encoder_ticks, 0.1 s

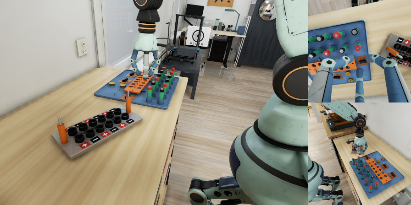R joints 11 10 110 3 50 -68, 411 -78 121, 0 0 -100, 56 83 0, 34, tips 0 -25 147, 22 13 147, -22 13 146. Torso joints 201. Base. Camera 168 508 353, 28 -83 -49, -93 -35 6
2171,2160,3294,2080,2621,1271,34,0,-25,147,22,13,147,-22,13,146,201,0,0,2048

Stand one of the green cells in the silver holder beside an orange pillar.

2236,2171,3305,2089,2604,1202,35,0,-25,146,22,13,147,-22,13,146,201,0,0,2048
